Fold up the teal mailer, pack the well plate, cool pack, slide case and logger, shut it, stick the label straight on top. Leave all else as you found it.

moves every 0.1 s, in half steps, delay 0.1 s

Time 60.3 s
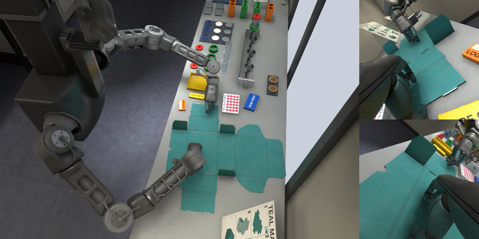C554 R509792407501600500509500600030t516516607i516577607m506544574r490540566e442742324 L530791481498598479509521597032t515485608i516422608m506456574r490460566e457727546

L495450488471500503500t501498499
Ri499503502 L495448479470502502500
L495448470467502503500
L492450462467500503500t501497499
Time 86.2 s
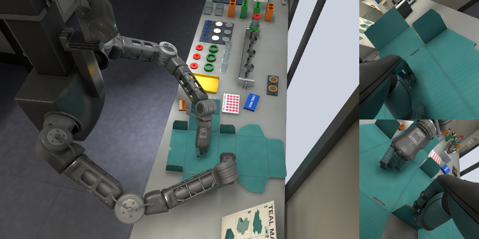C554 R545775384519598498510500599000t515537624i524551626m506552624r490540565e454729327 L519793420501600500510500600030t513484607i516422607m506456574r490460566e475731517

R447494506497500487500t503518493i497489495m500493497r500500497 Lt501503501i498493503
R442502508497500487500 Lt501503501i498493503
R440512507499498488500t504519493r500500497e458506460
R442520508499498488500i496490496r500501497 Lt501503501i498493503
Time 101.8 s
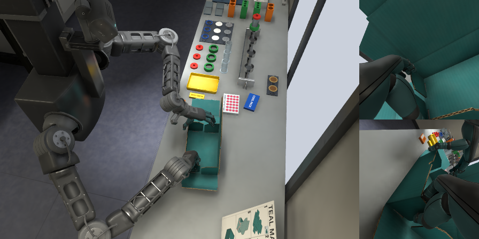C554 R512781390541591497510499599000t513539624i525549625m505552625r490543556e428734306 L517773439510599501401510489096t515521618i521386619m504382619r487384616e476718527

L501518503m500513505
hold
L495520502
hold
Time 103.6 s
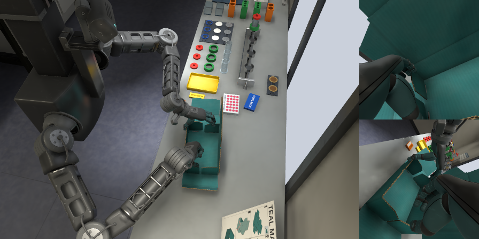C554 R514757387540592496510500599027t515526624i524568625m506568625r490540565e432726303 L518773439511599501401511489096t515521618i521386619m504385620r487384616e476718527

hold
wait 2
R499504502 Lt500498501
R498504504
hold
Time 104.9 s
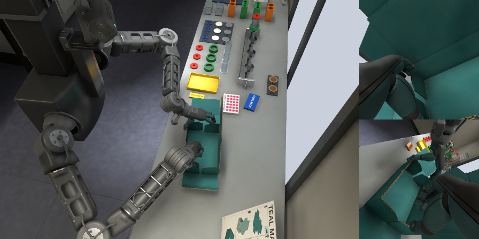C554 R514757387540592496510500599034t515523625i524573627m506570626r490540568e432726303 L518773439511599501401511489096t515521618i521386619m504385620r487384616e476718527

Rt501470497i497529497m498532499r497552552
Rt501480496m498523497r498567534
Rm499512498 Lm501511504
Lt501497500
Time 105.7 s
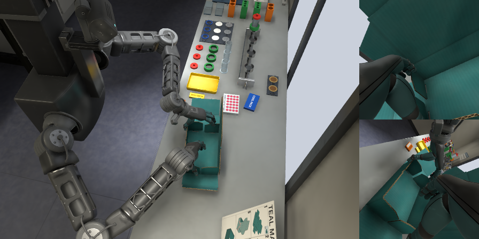C554 R514757385537593498510498600091t515493624i521598626m504601626r488600622e432726303 L518773439511599501401511489096t517519618i521386619m505384620r487384616e476718527

R501490388521496533500t500507500i500496500m500489500 L501520498t502500501
R500492390522496532500t500505500i500497500m500495500r500496500 L502520501
R500494394523496530500t500504500m500495500r500496500 L502520501
R499502402526496527500t500505500i500497500m500500499r500495500e494494495
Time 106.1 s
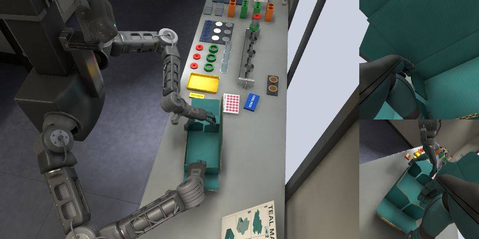C554 R513755362515598514509485598070t515504624i521589625m504590626r488592622e426722298 L519772439511599501401511489096t518521618i521386619m504387620r487384616e476718526

R497518415533496519500t500502500i500499500m500498500r500498500 Lm501508504
R496536428538498509500t500505500i500497500m500498500r500498500
R494552441542500501500t500499500i500501500m500499500 Lt500499501m501507504
R494560459541500499500i500501500 Lm501507504
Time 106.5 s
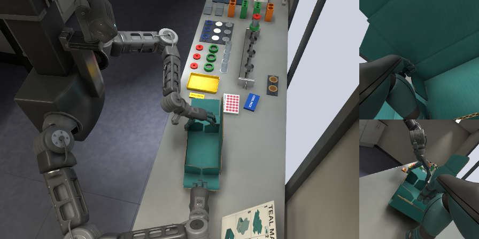C554 R512760346504592539509461592064t515508624i521586625m504587625r488588622e424724298 L519772439511599501401512489096t518521618i521386619m504387621r487384616e477718526

R497562485532500499500i500501500 Lt500499500m501506503
R501562512519500498500 Lm501506503
R502562535507500499500
R502552539 Lm501505503
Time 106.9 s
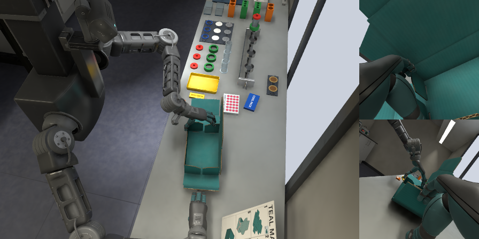C554 R512774346506582557508442581066t515506624i521587625m504588625r488588622e424735304 L519772439512599501401512489096t518521618i521386619m503387621r487384616e477718526

R501530525 Lm502505503
hold
Lm501504503
hold
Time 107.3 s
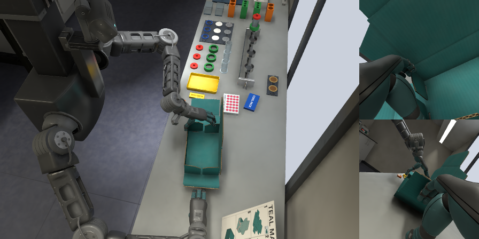C554 R512778349506582557508443582066t515506624i521587625m504588625r488588622e425736306 L519772439512599501401512489096t518521618i521386619m504387621r487384616e477718526

Lm501504503
Lm501504503
R500498500 Lm501503503
Lm501503502
R501498498
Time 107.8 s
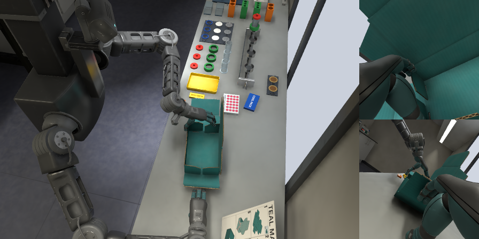C554 R512778349505582557508443582066t515506624i521587625m504588625r488588622e425736306 L519772439512599501401512489096t518521618i521386619m504385621r487384616e477718526

hold
L501520503
Lt501500501
R499500502
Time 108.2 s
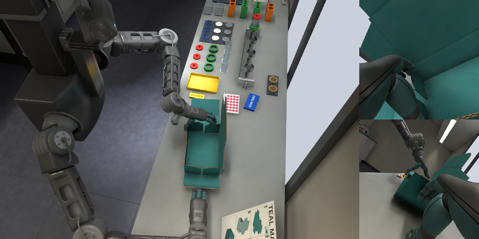C554 R512778349505582557508443582066t515506624i521587625m504588625r488588622e425736306 L519772439511599501401512489096t518521618i521386619m504383620r487384616e477718526

R510492519503498499500e513496505 Lm501507503
R523480543504496500500 Lt499497501m500504502r500505503
R523474559509496500500 Lt498494502i500501500m500504501
R513478567516498499500 Lt498495501m500503501
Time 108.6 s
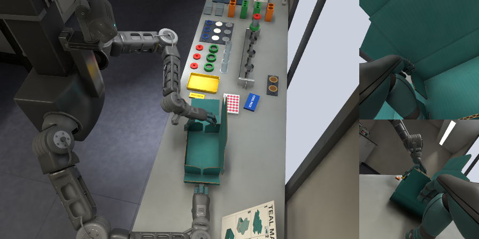C554 R515775355504581559507441580066t515506624i521587625m504588625r488588622e428736307 L519773439511599501401511489096t517523618i521386619m504383619r487387618e477718526

R503484569521500498500
R502488571526500498500 Lt498492503i500502501m500507503
R504490570521500499500 Lt499487504i500505502m500509504
R505494568513500500500i500501500e507518522 Lt500484505i500506503m500511505
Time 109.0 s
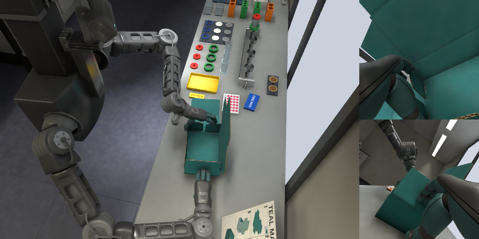C554 R517771372505569572505428569066t515506624i521586625m504588625r488588622e430743314 L519773439511599501401511489096t515518619i521389620m504380617r487389619e477718526

R503496564504500500500i500501500e507508513 Lm500510504
R503496560496500500500 Lt500491503i500502501
R503496555485500499500 Lt501495501i500500499r500501501
R503494551477500501500m500501501 Lt501498500i500498499m501509504
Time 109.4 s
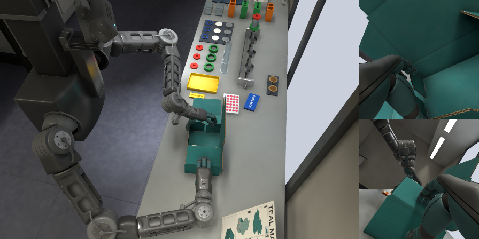C554 R518769383505570572505428569066t515506624i521587625m504586625r488588622e432744316 L519773439510600501401510489096t514512621i521393622m503380618r487389619e477718526

R502494544470502502500 Lt501501500i500496499m501508504
R500494534468502501500m500501501 Lt501503499i500496499
R500498518478500500500 Lt501504499i500497499m500507504
R499500506 Li500498499r500501500
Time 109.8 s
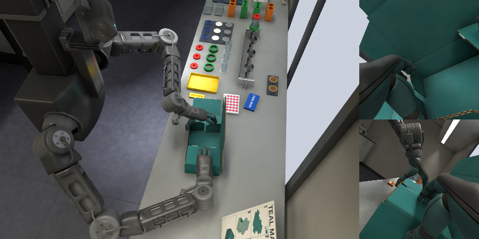C554 R519768391505583556507444583066t515506624i521587625m504588625r488588622e435740315 L519773439510599501401510489096t514515620i521389621m504381618r488390620e477718526

Lt501502499m500506503
Li500499500
Lt501501500i500499500
Rm499500500 Lt501499500
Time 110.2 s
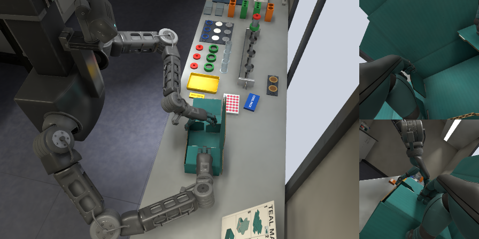C554 R519768391505584555506445583067t515506624i521587625m504588626r488588622e435739315 L519773439511599501401511489096t514518619i521387620m504381618r488391620e477718526

Lt501498501i500501500
R499502502 Lt501499500
Rm500499500
R499502502499500502500 Lt501498501
Lt501497501m500508503
Lt501495502i500501501
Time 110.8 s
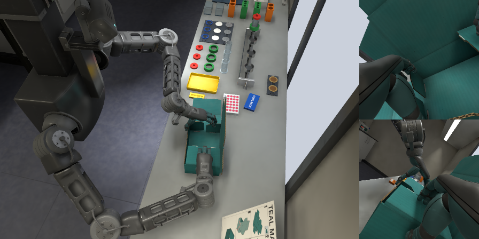C554 R519769392504584555507445583066t515506624i521587625m503588625r488588622e435739315 L519773439511599501401511489096t514518619i521388620m504380618r488391620e477718526

R497504501496500498500t500505500i500495500m501495500r500496500 Lt501496502
R495504504492502494500 Lt501497501
R495506506488502489500i500495500r500496500 Lt501498501m501507504
R493506505484504487500t500499500i500496500m500495500r500496500 Lt501499500i500499499
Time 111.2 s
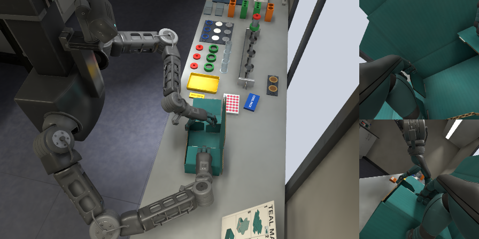C554 R518769392507586551506448585062t515508624i521583625m504585626r488584622e435739314 L519773439510599501401510489096t514517620i521389621m503380618r488391620e477718526

R492510507481504484500t501508500i500496500m500498500r500495500e490484479 Lt501500500i500498499
R492518507473506475500 Lt501501500
R492524507465508468500t501509500i500496500m500499500r500496500 Lm500506503
R491528509463508467500
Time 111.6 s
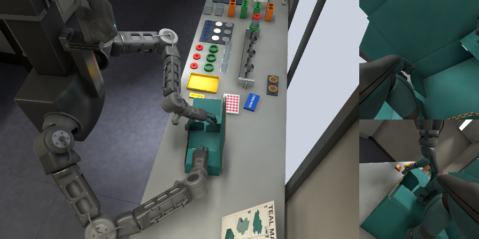C554 R518772392522591535503464593056t515511624i521581625m504583626r488580622e433736310 L519773439511599501401511489096t514518619i521387620m504381618r488391620e477718526

R493530510463510467500t500507500i500495500m500497500r500497500 Lt501501500i500499500
R495534509465512468500t500507499m500497499r500497500
R495536509466514469500t501508499i500496499m500497499r500497500
R497540510466516469500t501509499i500496499m500496499r500496500
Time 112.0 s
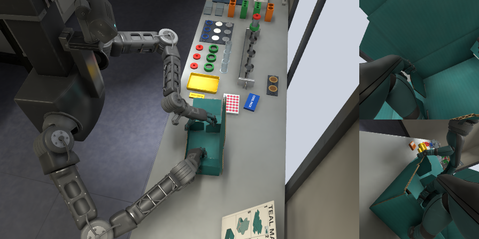C554 R518779393548588504506492600048t514515624i521576625m504579625r488576622e431732306 L519773439510599501401511489096t514520619i521386620m503380618r488391620e477718526

R500534509474516473500t502509500i500496500m500497500 Lt501499500
R501518507485510486500t502506500i500499500
Rt501503500m500500501
Rt501500500i500501500
